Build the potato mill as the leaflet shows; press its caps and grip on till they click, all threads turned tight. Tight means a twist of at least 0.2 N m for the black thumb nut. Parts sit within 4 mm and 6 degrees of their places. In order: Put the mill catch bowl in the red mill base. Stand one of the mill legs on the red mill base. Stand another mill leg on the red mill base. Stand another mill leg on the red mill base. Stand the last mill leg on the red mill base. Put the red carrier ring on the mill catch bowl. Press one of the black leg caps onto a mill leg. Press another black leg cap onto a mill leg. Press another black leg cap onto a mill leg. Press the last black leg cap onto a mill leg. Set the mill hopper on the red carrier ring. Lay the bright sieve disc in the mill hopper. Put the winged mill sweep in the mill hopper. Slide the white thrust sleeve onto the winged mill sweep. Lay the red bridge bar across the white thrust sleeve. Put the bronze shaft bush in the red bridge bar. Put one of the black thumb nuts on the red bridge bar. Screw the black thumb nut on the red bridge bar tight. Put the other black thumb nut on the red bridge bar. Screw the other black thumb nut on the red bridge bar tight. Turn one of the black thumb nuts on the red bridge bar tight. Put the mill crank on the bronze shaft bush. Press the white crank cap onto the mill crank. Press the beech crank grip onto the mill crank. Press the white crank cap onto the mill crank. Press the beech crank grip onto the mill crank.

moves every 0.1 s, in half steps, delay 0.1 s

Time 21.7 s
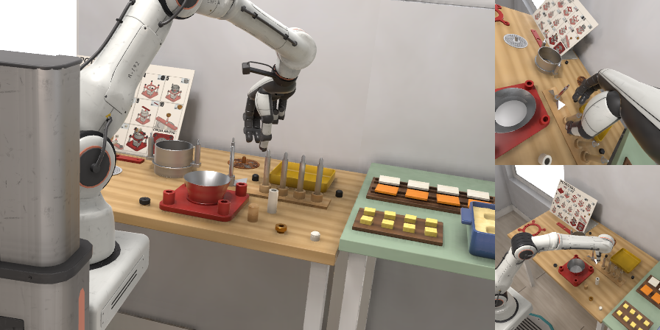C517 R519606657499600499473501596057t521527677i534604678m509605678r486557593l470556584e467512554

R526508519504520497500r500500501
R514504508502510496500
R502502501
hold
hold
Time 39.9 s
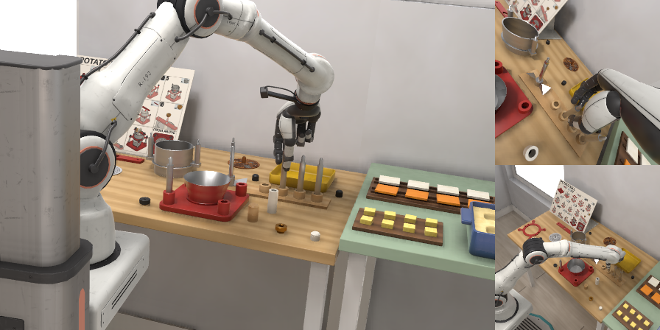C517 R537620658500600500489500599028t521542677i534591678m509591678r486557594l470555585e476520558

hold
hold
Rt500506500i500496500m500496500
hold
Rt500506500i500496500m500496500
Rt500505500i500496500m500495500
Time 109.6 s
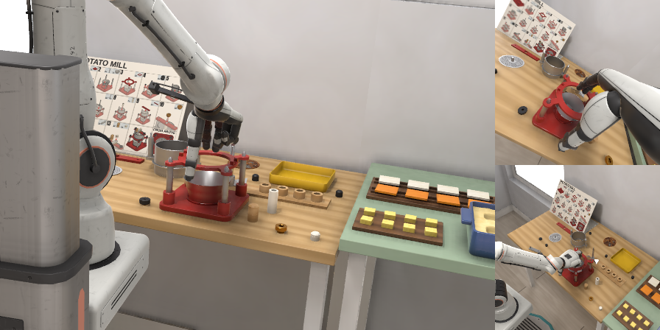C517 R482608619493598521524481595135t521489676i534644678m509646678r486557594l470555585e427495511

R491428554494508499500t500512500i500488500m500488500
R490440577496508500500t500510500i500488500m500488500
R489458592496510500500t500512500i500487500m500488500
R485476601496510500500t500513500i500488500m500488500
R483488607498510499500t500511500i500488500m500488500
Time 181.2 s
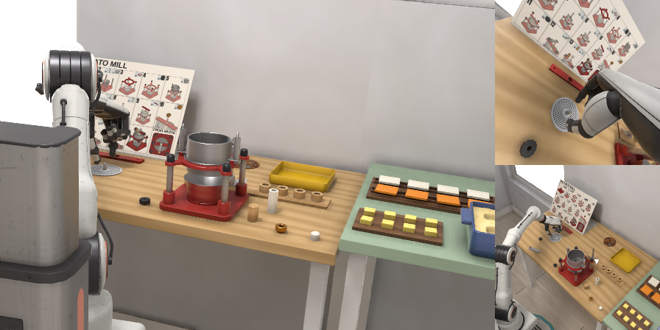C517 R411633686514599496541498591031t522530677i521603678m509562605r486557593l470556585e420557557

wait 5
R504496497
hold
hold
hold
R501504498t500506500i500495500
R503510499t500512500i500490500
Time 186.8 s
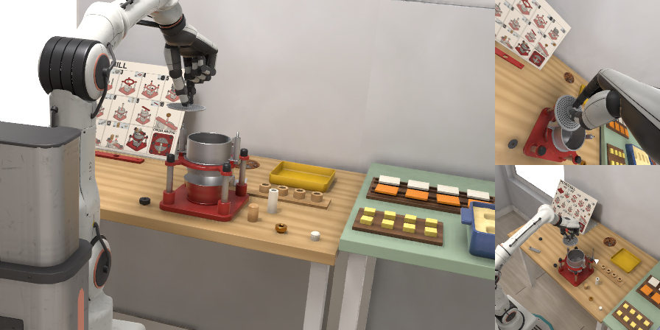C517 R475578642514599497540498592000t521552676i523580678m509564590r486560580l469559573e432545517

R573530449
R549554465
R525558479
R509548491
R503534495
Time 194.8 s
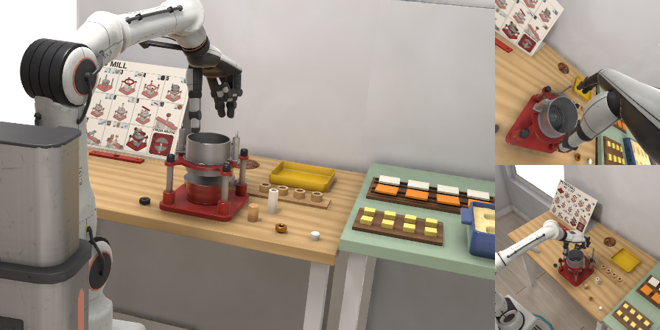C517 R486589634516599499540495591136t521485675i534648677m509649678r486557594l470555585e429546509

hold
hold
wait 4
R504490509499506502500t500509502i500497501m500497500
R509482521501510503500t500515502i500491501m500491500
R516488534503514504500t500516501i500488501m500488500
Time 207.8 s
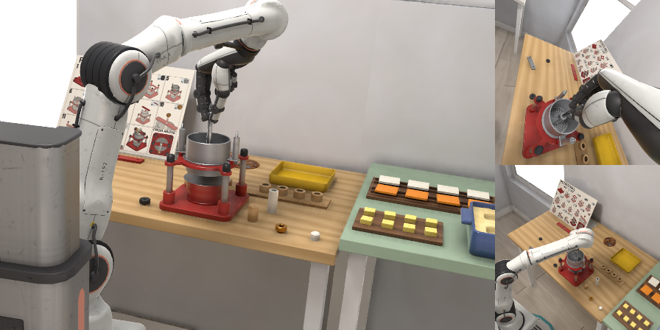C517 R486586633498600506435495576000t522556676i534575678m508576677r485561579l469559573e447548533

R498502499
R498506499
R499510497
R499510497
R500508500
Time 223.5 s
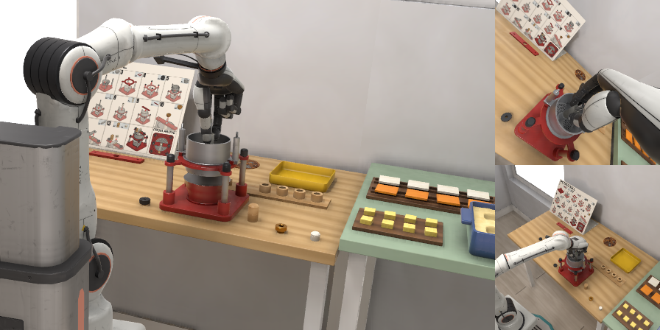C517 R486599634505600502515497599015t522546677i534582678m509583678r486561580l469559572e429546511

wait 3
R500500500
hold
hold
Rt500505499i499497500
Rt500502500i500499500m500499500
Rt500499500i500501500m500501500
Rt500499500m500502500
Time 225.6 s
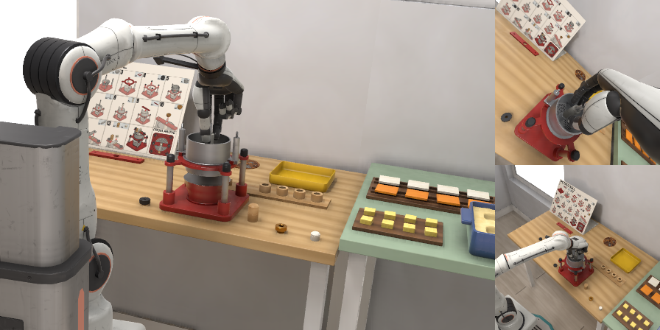C517 R485600634505600503515497599033t521539677i534593678m509593678r486557593l470555582e429546511

R500484500
R498470499
R499464497
R501470498
R501484498
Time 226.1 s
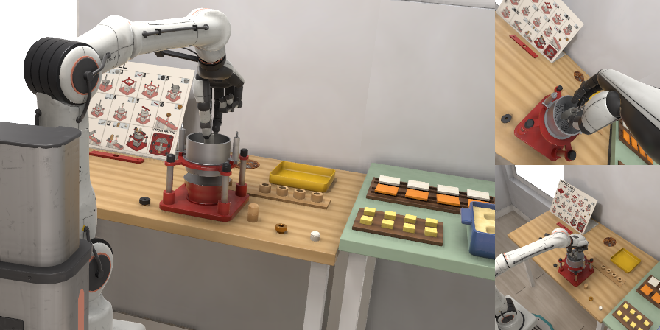C517 R485593634505600503515497599032t522540677i533593678m509593678r486557594l469555584e429545512

hold
hold
hold
Rt500498500i500503501
Rt500487502i499516503m498489492
Rt499467503i496535503m498471466
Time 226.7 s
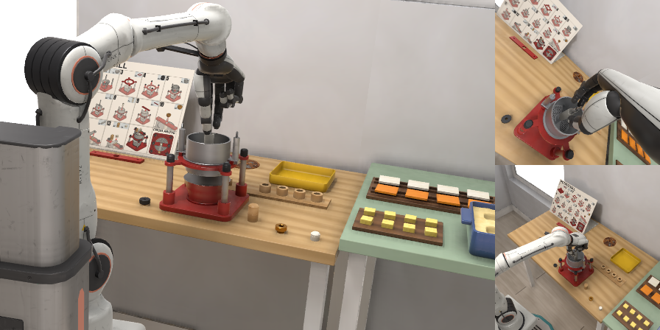C517 R485592634505600503515497599034t521539677i533595679m509592678r486557594l469555584e430545512

Rt500458500i492545498m499469442
Rt501460496i491534495m501484447
Rt500475495i492520495m501500467
Rm501501486
Rt500496499m501500493
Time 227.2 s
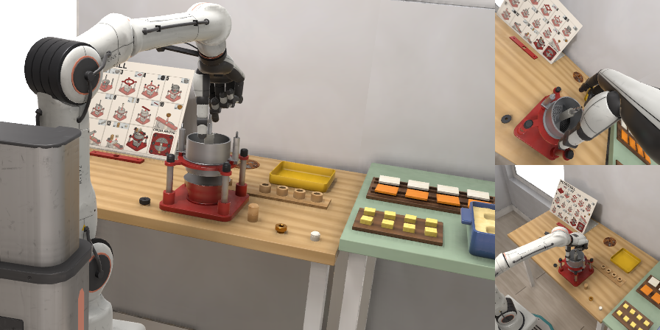C517 R485592634505600503515497599097t521487676i522647677m508562610r486557594l469555584e430545512

hold
hold
hold
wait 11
R493474508t500508502i500490502
R482450520501502503500t500514501i500485502
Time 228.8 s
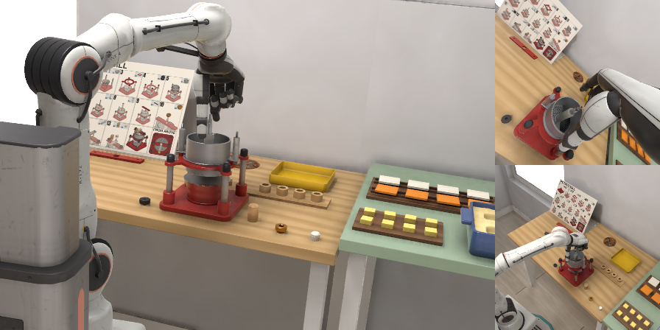C517 R485592634505600502515497599099t522485675i521648676m509562606r486557594l469555584e430545512

R464454542501502503500t500515501i500484501
R447476560503502504500t500511500i500488500
R436502572503502504500t500511500i500489500
R433520577503504504500t500512500i500488500
R435532574504504505500t500511500i500488500
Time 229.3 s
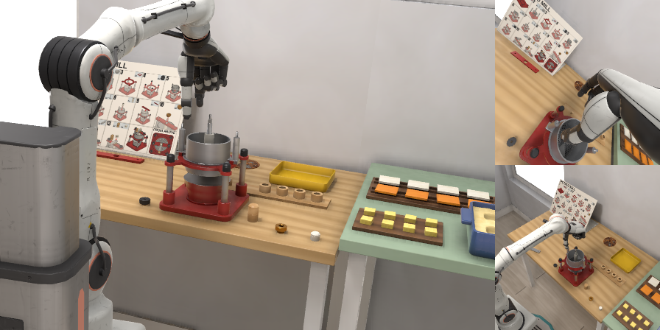C517 R473585649502600503518496598066t522506677i521624678m509562605r486557594l469556584e433545519

R435538574504502505500t500511500i500488495
R437542570504502505500t500509498i500488487
R437548570504502505500t500509494i502488480
R437550568506502506500t500509486i502490484
R438552567506504506500t501509484i501497492
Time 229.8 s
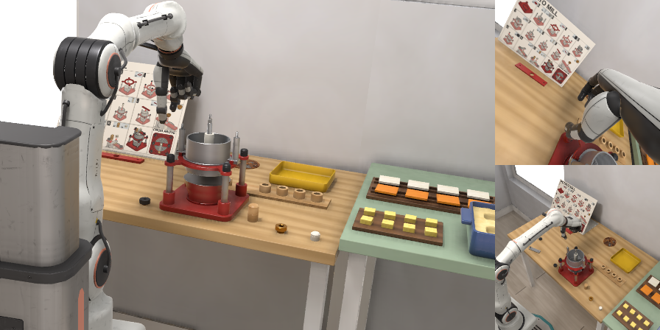C517 R455597669499600504521496598038t522523673i523602661m509562605r486557594l469556584e435547530

R438554567t500504491i501497498
R441552566505502503500t501506491i500498500
R442554564506502506500i500498500
R442556564506504506500
R445558563504504505500t500502499
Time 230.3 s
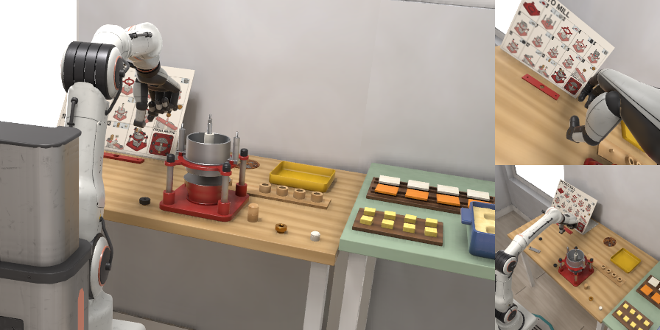C517 R438611687495600507524495597025t523533655i524598656m509562605r486557594l469556584e434550545

R442560564504502505500t499499502i500498499
R445560563507502504500t500501502i501496499m500500497r500500498l501500498
R443560562506504506500t501501499i500501500m499500500r500500501l501500500
R447560560504504505500m500500501r500500501
R450558557505502503500i499502501
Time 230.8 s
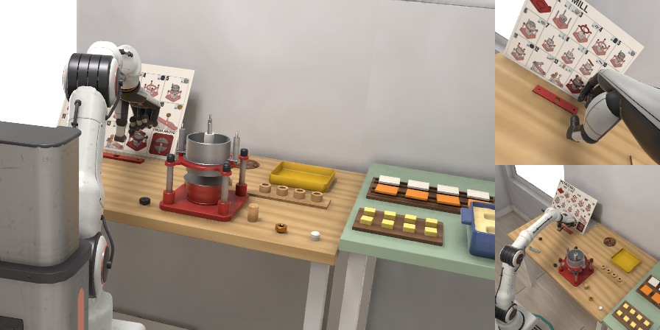C517 R422628705492599509527494596023t523535655i524597656m509562604r486557593l470555584e430558561

R458552548505502503500
R468542537504502505500
R479530525504502505500
R487522516
R496508507
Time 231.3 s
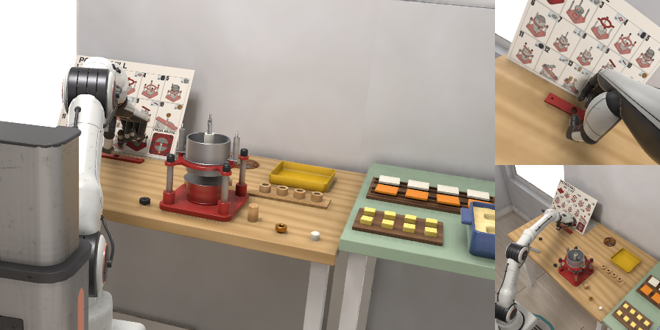C517 R412640716489599511529493596023t524535654i524598657m509562606r486557594l470555584e426567573

hold
R503498499
hold
hold
hold
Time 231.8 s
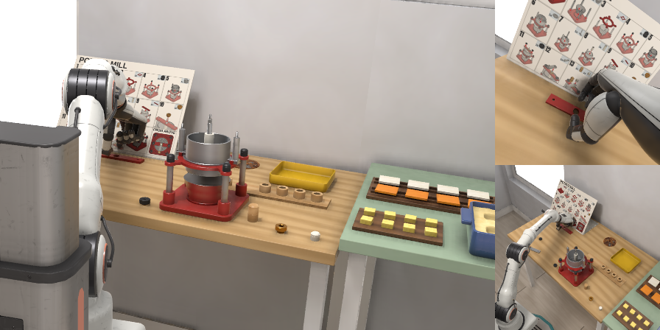C517 R412641717489599512529492595023t524535654i524598657m509562606r486557594l470555584e425568574

hold
hold
hold
R504496497
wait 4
R502502496
R502508496
R501508498
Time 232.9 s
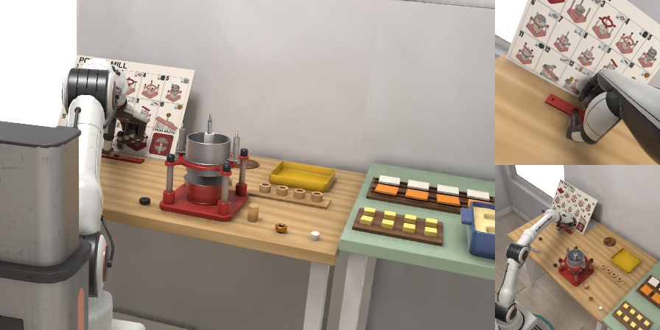C517 R412641717489599512529492595023t524535654i524598657m509562606r486557594l470555584e425568574

R501508498
R502508496
R502508496
R501508498
R501508498
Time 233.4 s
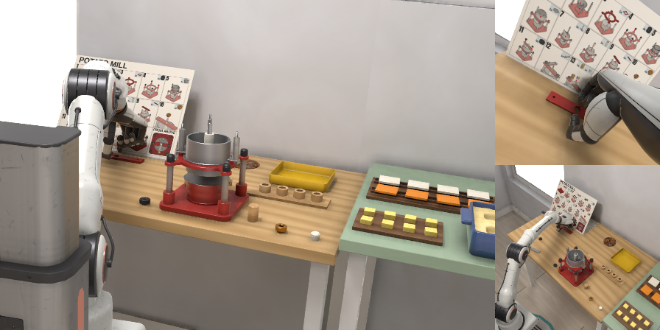C517 R412644717489599512529492595023t524535654i524598657m509562606r486557594l470555584e425568574

R501508498
R501506498
R501506498
R501506498
hold
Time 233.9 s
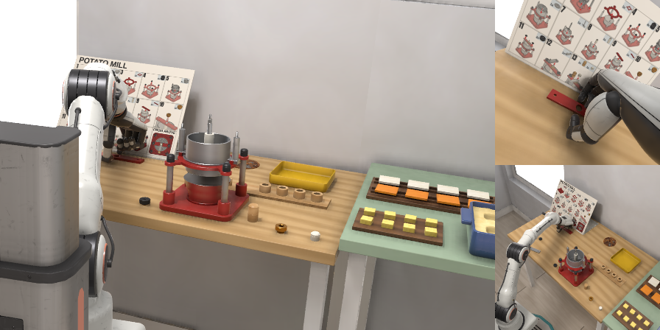C517 R412646717489599512529492595023t524535654i524598657m509562606r486557594l470555584e425568575

R501498498t500500501
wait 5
Rt500503501i500497500
Rt501505500i501495500
Ri501495500
Ri501495500
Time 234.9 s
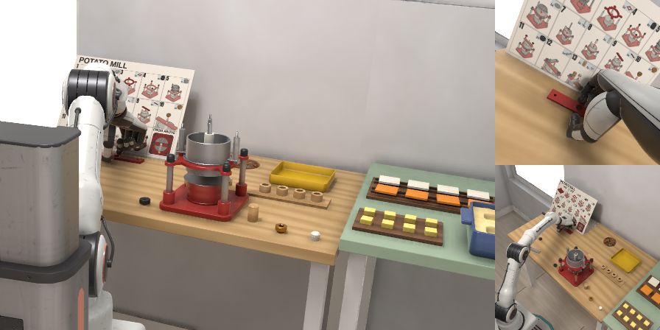C517 R412646717489599512529492595018t524539655i524594657m509562606r486557594l470555584e425568575

Rt500502500i500495500
Rt500502500i500500499
Rt500502500
Rt500503500i500502500
Rt500503500
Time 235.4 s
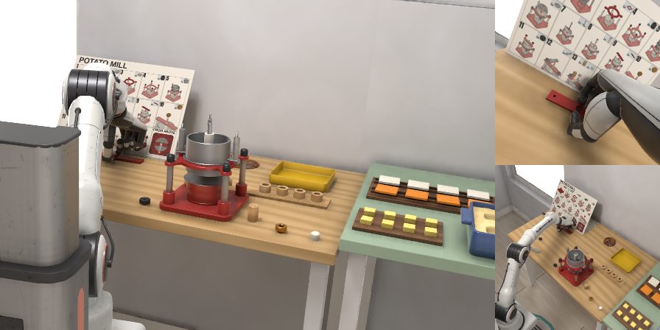C517 R412646717489599512529492595013t525542654i525592656m509562606r486557594l470555584e425568575

Rt500504500
Rt500500499i500498499r500500499
Rt500502499i500495498m500500497r500500497l500500498
Rt500501499i500496499m500500496r500500496l500501497
Rm500500496
R501500498t500502499m500500497r500501497l500500498
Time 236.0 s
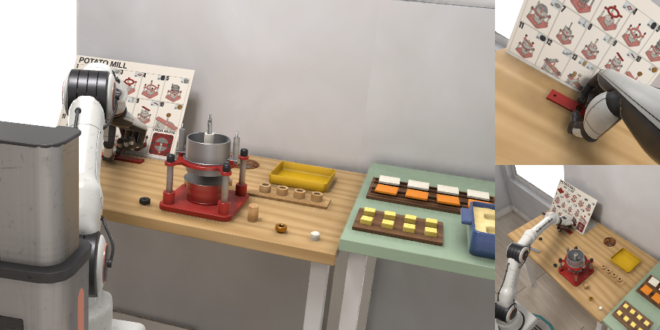C517 R412646717489599512529492595010t525544654i525590656m509562603r486557591l470556582e425568575

Rt500503499i500497499
R501502498
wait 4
R502500496
hold
hold
R501496498
R501490498
R501484498
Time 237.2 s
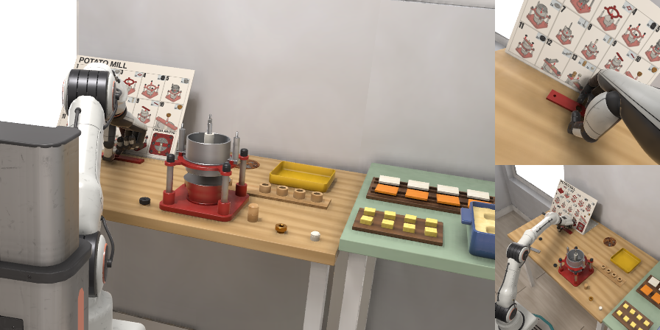C517 R412646717489599512529492595010t525544654i525590656m509562600r486558589l469556581e425568575

R501480498t500504499i500496499m500500499l501501499
R501476498i501496499r500500499
R501476498t501505498i501495498m500500498r499500498l501501499
R501476498t501506498i501494498l500500499
R501480498t501507498m500501498r500501498l500500498
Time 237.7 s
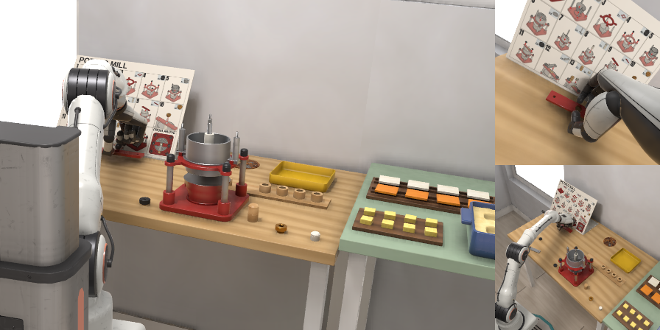C517 R412641717489599512529492595010t525544654i525590656m509562598r486558587l470557579e425568574

R501482498t500508497i501493497m500501498r500501498
R501484498t500509497i501492497
R502488496m500500498r500501499l501501499
Rt501510496i502491496r500501498
Ri502490495m500500498l500501498
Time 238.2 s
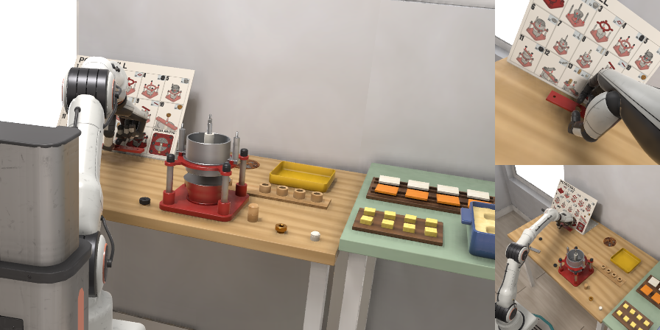C517 R412638717489599512529492595010t524545655i525590657m509563596r486559585l470557577e425567574

hold
Rt502512495i502488495m500500498r500500498
hold
hold
R512472486t501514494i502487494m500501498r499501498l501500499
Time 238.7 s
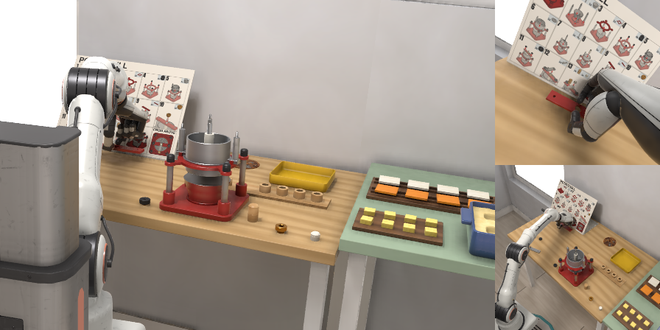C517 R412638717489599512529492595010t525545655i525590657m509563593r486559583l469558575e426567574

R524446472
R540426456t501515493i502486493m500501498l500501498
R551428441500502500500
R557432433t501516493i503485493m500500499r500501498
R561434431
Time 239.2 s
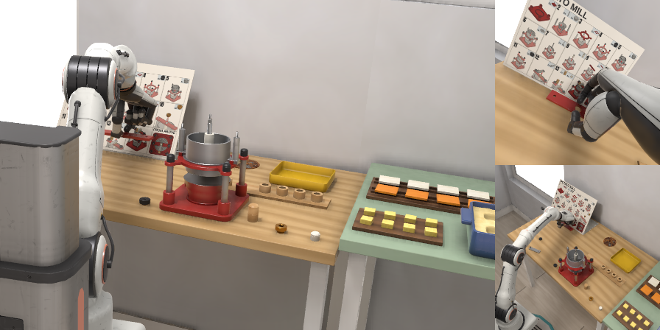C517 R421623706489599513530491595011t525545655i525590657m509564591r485560581l469559573e429560564

R562438429
R566438425
R566442425497500501500
R566442425
R565446424497500501500
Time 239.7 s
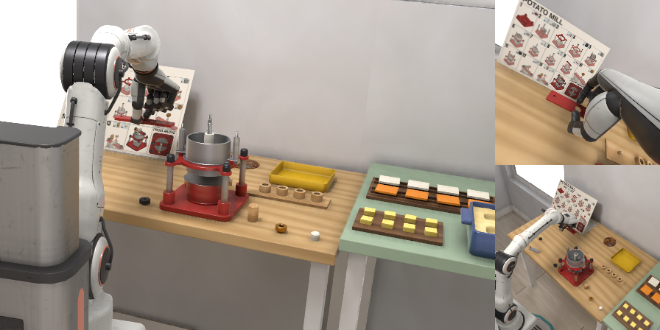C517 R438607687489598514530490595010t525545655i525590657m509564590r486561580l469559573e433550544

R567446423m500500499l501500499
R567448423
R568448421
R568452421500500500500
R568454421
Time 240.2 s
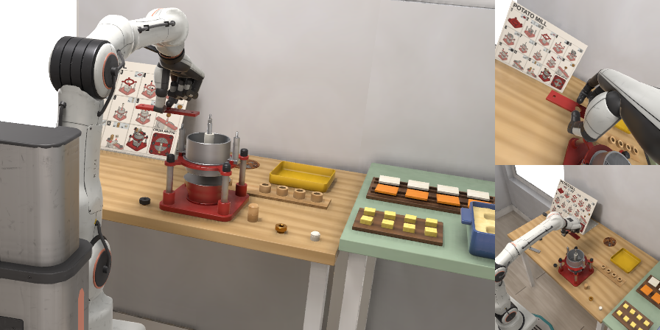C517 R456593666488598514530490595010t525545655i525590657m509564589r486561580l469559572e434546527

R569456419497502501500
R569460419
R571466420
R570470422
R560484432
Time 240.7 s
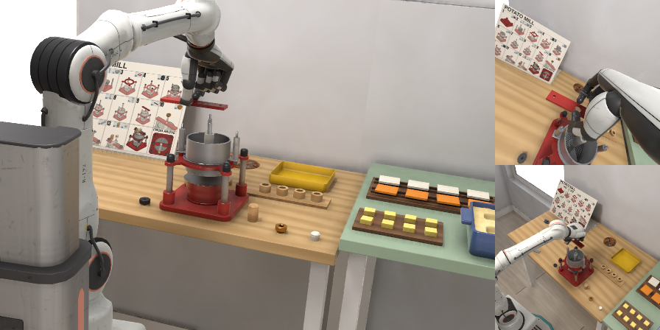C517 R475583645488598515531490595010t525545655i525590657m509564589r486561580l469559572e431545514

R549498445
R533512461
R519518478
R509514491
hold
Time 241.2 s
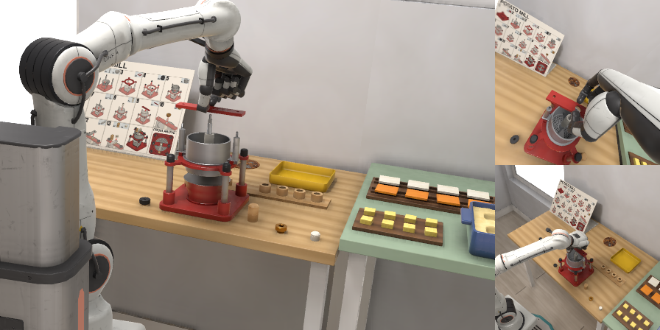C517 R485585634488598514531490595010t525545655i525590657m509564589r486561580l469559572e428546511

R501498498500500500500
hold
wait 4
R498500499
hold
R498500499
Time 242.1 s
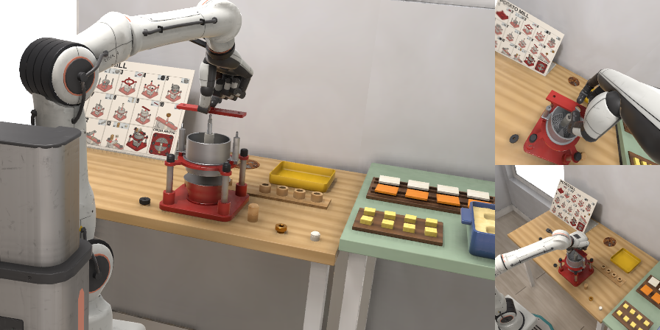C517 R485585634488598514531490595010t525545655i525590657m509564589r486561580l469559572e428546511

hold
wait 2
R500500500
R500504500500498500500
R500508500
R501510498497498501500
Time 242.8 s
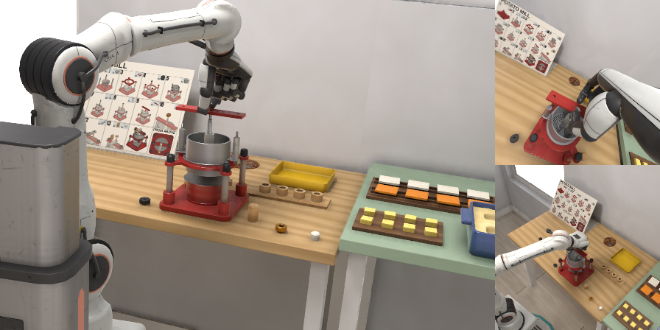C517 R485586634488598514530490595010t525545655i525590657m509564589r486561580l469559572e428546511

R499510497
R500510500500498500500
R500510500500498500500
R500508500
R498508499
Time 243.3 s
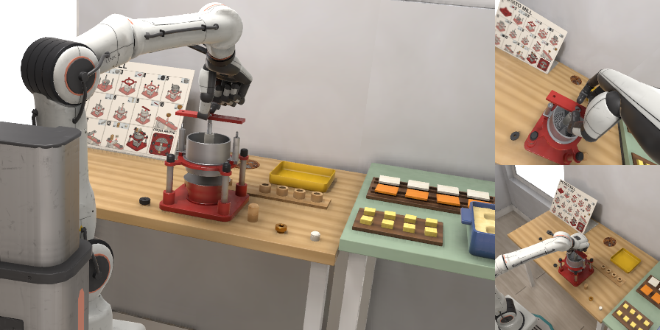C517 R485589634487598512528492596010t525545655i525590657m509564589r486561580l469559572e428546511

R498508499
R501508498
R501510498
R501510498
R500508500
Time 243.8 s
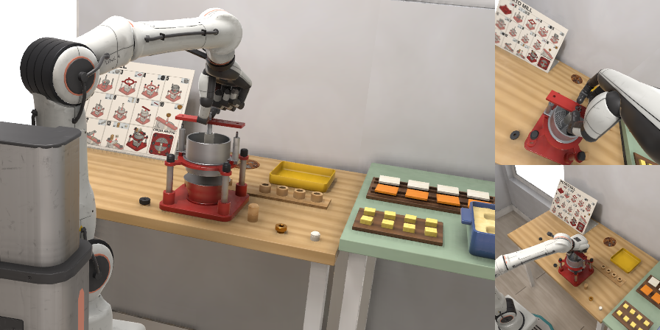C517 R485592634487598512528492596010t525545655i525590657m509564589r486561580l469559572e428546511

R500508500
R498510499
R499510497
R501508498
R501508498
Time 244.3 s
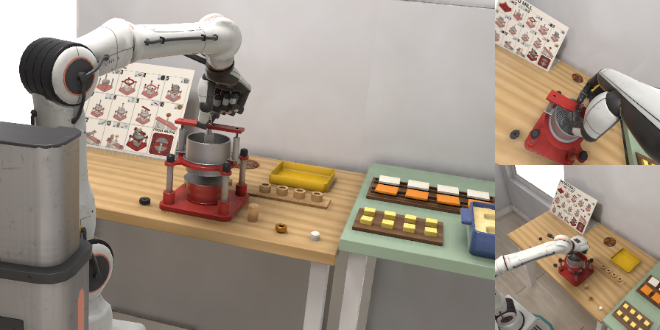C517 R485594634487598512528492596010t525545655i525590657m509564589r486561580l469559572e428546511

R500498500
R500498500
hold
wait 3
R500498500
R500488500
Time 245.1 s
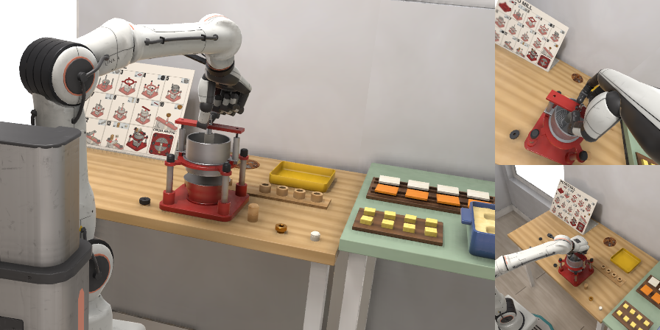C517 R485594634487598512528492596010t525545655i525590657m509564589r486561580l469559572e428546511

R499476497
R499466497
R501464498
R500468500
R500476500
